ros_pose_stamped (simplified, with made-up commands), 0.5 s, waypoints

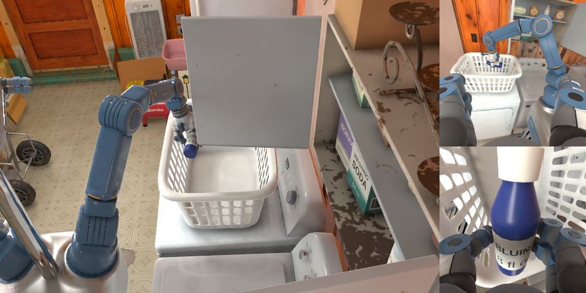R 428 -446 310, -15 -24 -96, -24 -93 27, 43, tips 0 -32 115, 15 34 117, -15 34 117. L 404 102 583, -19 -97 -17, -97 16 18, 115, tips 0 72 116, 15 -71 117, -15 -71 117. Camera -751 -571 1332, 74 2 -67, -4 -100 -7
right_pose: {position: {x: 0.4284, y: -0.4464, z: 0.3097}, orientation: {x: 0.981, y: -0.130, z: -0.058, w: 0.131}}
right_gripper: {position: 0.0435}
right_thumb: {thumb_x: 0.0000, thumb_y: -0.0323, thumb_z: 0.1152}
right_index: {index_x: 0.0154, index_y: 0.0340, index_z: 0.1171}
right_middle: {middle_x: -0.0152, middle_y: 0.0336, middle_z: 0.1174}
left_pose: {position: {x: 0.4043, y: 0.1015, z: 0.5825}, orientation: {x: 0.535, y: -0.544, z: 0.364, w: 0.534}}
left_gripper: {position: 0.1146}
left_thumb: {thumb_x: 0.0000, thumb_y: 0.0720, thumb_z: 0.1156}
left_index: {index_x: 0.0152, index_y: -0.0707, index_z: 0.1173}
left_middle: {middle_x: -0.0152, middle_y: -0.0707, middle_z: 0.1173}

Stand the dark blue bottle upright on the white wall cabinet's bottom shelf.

right_pose: {position: {x: 0.4035, y: -0.4218, z: 0.3387}, orientation: {x: 0.976, y: -0.149, z: -0.045, w: 0.152}}
right_gripper: {position: 0.0285}
right_thumb: {thumb_x: 0.0000, thumb_y: -0.0143, thumb_z: 0.1075}
right_index: {index_x: 0.0153, index_y: 0.0188, index_z: 0.1118}
right_middle: {middle_x: -0.0153, middle_y: 0.0176, middle_z: 0.1114}
left_pose: {position: {x: 0.4047, y: 0.1017, z: 0.5824}, orientation: {x: 0.535, y: -0.544, z: 0.364, w: 0.534}}
